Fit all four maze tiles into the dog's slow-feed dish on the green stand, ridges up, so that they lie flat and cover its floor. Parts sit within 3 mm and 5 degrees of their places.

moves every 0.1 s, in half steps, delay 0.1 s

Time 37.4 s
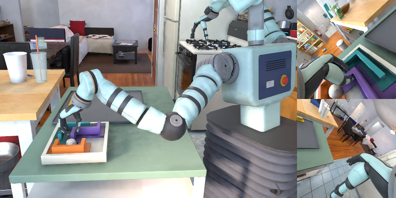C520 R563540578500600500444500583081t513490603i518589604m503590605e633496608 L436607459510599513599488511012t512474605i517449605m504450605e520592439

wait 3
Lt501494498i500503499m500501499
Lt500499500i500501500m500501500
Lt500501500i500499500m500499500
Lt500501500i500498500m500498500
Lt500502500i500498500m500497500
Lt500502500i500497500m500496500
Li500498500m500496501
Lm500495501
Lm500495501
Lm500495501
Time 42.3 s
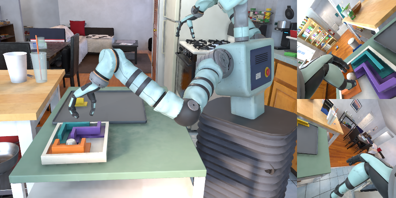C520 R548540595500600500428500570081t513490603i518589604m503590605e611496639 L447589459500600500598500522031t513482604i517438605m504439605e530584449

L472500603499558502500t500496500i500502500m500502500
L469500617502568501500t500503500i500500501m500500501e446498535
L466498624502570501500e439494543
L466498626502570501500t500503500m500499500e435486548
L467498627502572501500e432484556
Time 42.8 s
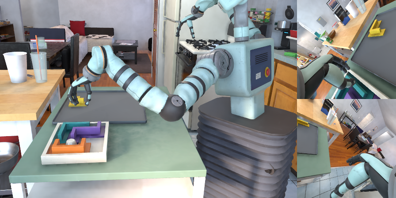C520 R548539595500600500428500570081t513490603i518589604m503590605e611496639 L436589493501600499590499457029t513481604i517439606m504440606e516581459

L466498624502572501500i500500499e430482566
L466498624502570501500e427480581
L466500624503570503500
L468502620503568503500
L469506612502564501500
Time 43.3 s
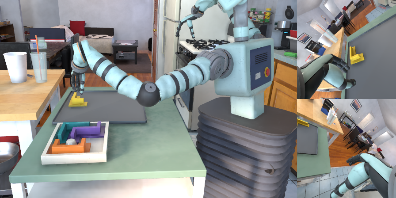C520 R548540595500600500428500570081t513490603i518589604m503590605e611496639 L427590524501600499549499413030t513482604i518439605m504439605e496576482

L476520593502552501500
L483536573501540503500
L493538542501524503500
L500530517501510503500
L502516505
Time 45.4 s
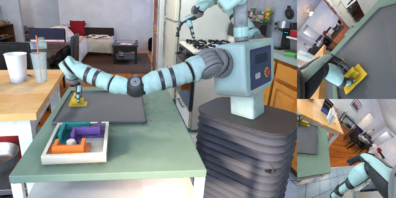C520 R548539595500600500428500570081t513490603i518589604m503590605e611496639 L421609544500600500513500401020t513476604i517444605m504444605e490580502

Lt500495500i500504500m500503500
Lt500501501i500499501m500501501
Lt500497500i500504500m500505500
Lt500496500i500504500m500505500
Li500505500m500505500
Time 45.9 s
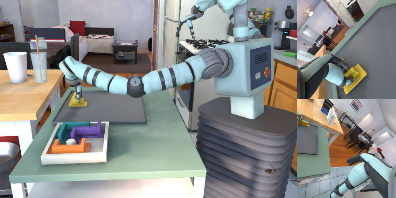C520 R548540595500600500428500570081t513490603i518589604m503590605e611496639 L421609544500600500513500401012t513473604i517448605m504449605e490580502

Lt499500500i500505500m500501500
Lt500498499i500501499m500502499
Lt500493497i500503498m500503498
Lt501487496i500505498m500504498
Lt501487496i500506498
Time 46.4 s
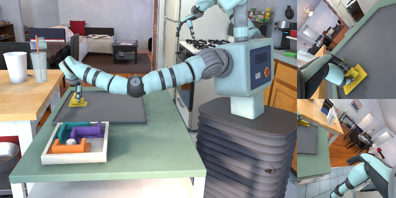C520 R548540595500600500428500570081t513490603i518589604m503590605e611496639 L421609544500600500513500401009t513472604i518450605m503450605e490580502

hold
L504496501t501489497i499507498
L504488501
L504472500
L504458500
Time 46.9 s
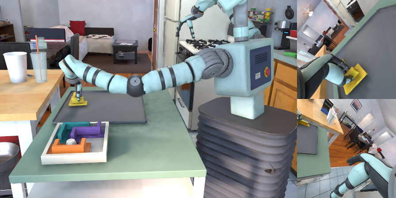C520 R548540595500600500428500570081t513490603i518589604m503590605e611496639 L421605544500600500513500401009t513470604i517449605m503449605e490578502

L503452499
L503456499
L504474501
hold
hold
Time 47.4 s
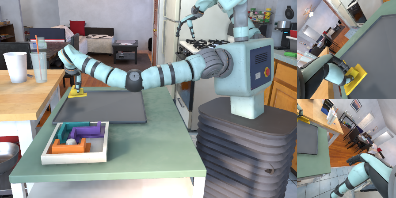C520 R548540595500600500428500570081t513490603i518589604m503590605e611496639 L421597544500600500513500401009t513470604i517449605m503449605e489574502

hold
hold
L508488490500492500500
L510478480500480500500
L516472463500464500500
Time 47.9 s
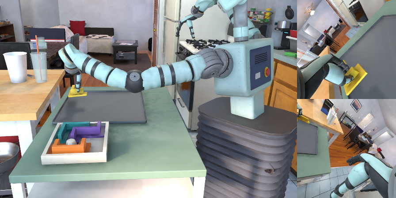C520 R548540595500600500428500570081t513490603i518589604m503590605e611496639 L422594541500600500524500403009t513470604i517449605m503449606e490575498

L522472446498448499500e527514423
L525482433498436499500e537514412
L527494427498426499500e546506406
L530500426498424499500e551496410
L531500424498424499500e548488424
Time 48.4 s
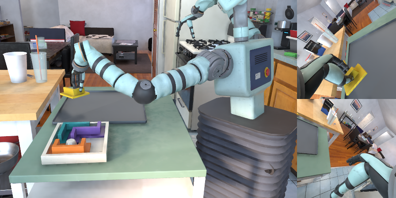C520 R548539595500600500428500570081t513490603i518589604m503590605e611496639 L428591523501600498574498433008t513470604i517449605m503449606e501577473

L529500423496424499500e543482437
L529500423496422499500e537478448
L528502425496422499500e534476455
L526502424496422500500e529472464
L527500423494422500500e521470474
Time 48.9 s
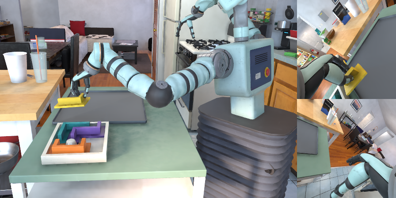C520 R548539595500600500428500570081t513490603i518589604m503590605e611496639 L435591502502600497600498501008t513470604i517449605m503449606e512572459

L530500421494422500500
L530500421494422500500
L530502421494422500500t500491497i500508497m500505498
L528500421491422501500
L528500421491422501500
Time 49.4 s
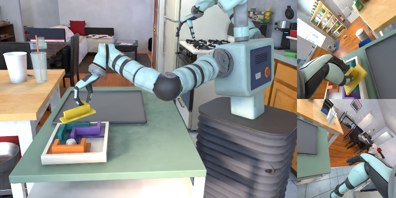C520 R548540595500600500428500570081t513490603i518589604m503590605e611496639 L443591481504600495573501568009t513471604i517450605m503449606e517562453

L528500421493420502500
L529500423493422502500
L527500429493430502500e496440509
L523500438493440502500
L518502451494452500500
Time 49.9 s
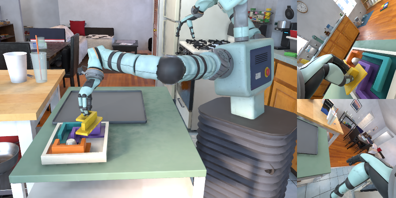C520 R548540595500600500428500570081t513490603i518589604m503590605e611496639 L450591461505600493514506599009t513471604i517450605m503450605e518548454

L514506463496464500500
L511522476497478501500
L507538486498488499500
L505538493
L503528499500498500500
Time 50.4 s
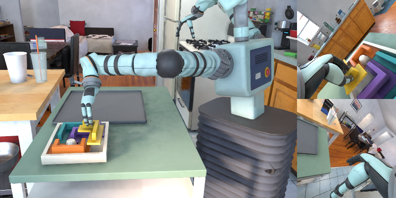C520 R548540595500600500428500570081t513490603i518589604m503590605e611496639 L452599455507599492494509599009t513471604i517450605m503450606e516546455

L504514501
hold
hold
L503500499
hold
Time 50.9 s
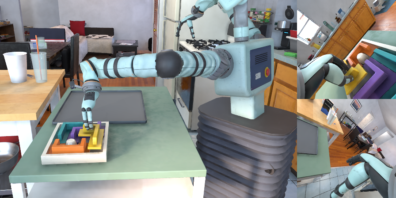C520 R548539595500600500428500570081t513490603i518589604m503590605e611496639 L452600455506599492494509599009t513471604i517450605m503450606e516547455

hold
hold
L502502501501498498500
L500506500500496496500
L501508498500496496500
L501508498
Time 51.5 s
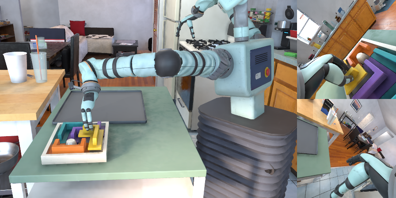C520 R548539595500600500428500570081t513490603i518589604m503590605e611496639 L451601455509599492492509599009t513471604i517450605m503450606e514545457

L503510499
L504510500
L507510498
L507510498
L504510500
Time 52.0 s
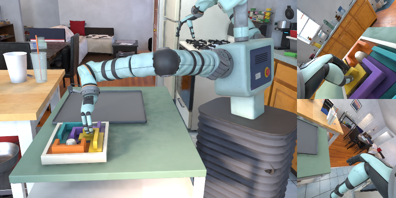C520 R548539595500600500428500570081t513490603i518589604m503590605e611496639 L452605455509599492491509599009t513471604i517450605m503450606e514546457

L502510501
L502508501
L504508500
L504508500
hold
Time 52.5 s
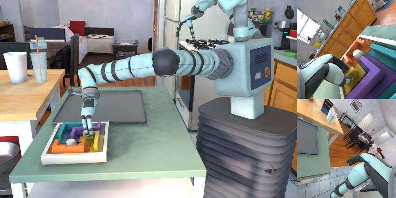C520 R548540595500600500428500570081t513490603i518589604m503590605e611496639 L452607455509599492491509599009t513471604i517450605m503450606e514546458

L502502501
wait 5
Lt501495499i500503499m500503499
Lt499500500i500501500m500501500
Lt500501500i500499500m500499500
Lt500502500i500498500m500498500
Lt500502500i500498500m500497500
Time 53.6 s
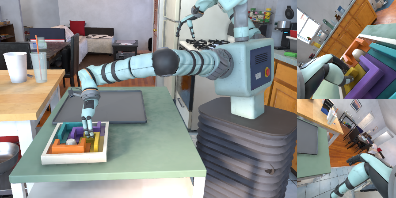C520 R548540595500600500428500570081t513490603i518589604m503590605e611496639 L452608455509599492491509599012t512473604i517448605m503448606e514546458

Lt500502500i500497500
Lt500502500i500498500m500497500
L504500500m500499499
hold
Lt501501500
L503492499t501504500i500497500m500497500
L503478499
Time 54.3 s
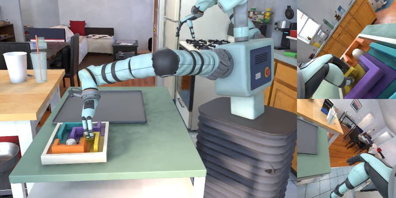C520 R548540595500600500428500570081t513490603i518589604m503590605e611496639 L452607455509599492491509599018t513476604i517445605m503445605e514546458

L504458501t500505500i500495500m501495500
L504436501501500503500
L504424500504500506500t500505500i500495500m500496500
L505420498507500509500m500497500
L505430498508500512500t500505500i500496500m500496500e518486487
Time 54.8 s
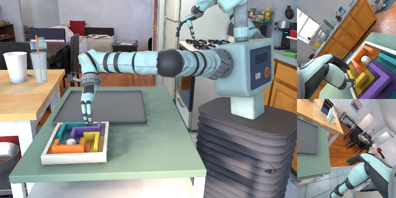C520 R548540595500600500428500570081t513490603i518589604m503590605e611496639 L452589455505600496491505600031t513482604i518439605m503439605e518545454

L504450500507500509500i500497500m500496500e514484492
L504472501504500506500e508490496
L502490501m500499500e502494501
hold
L503500499
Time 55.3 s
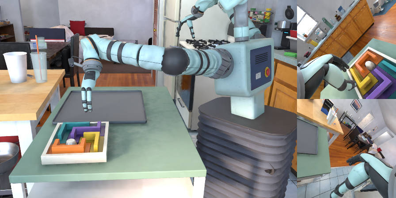C520 R548540595500600500428500570081t513490603i518589604m503590605e611496639 L452582455500600500491500600037t512486604i518436605m504435605e520543453

hold
hold
hold
hold
hold
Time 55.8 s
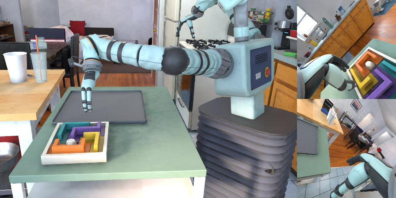C520 R548539595500600500428500570081t513490603i518589604m503590605e611496639 L452582455500600500491500600038t512486604i518436605m504435605e520543453

hold
hold
hold
hold
hold
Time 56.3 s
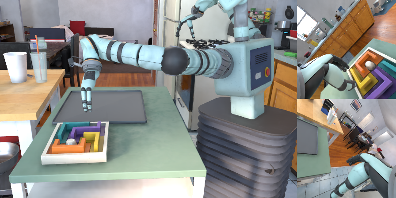C520 R548540595500600500428500570081t513490603i518589604m503590605e611496639 L452582455500600500491500600038t512486604i518436605m504435605e520543453

done
